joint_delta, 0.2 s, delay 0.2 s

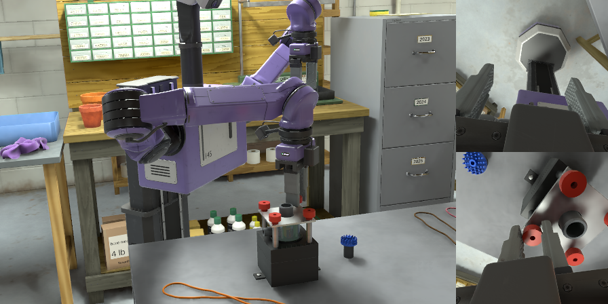R joints 133 55 58 105 -32 -108 79, 480 -260 153, 0 0 -100, -2 -100 0, 26. L joints 153 47 74 113 94 130 -161, 324 152 322, 0 0 -100, 0 -100 0, 94. Torso joints 684. Base. Camera 920 -1253 550, -50 82 -26, 86 51 -4

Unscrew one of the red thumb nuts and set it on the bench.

R504500500498505496501474 B500500500
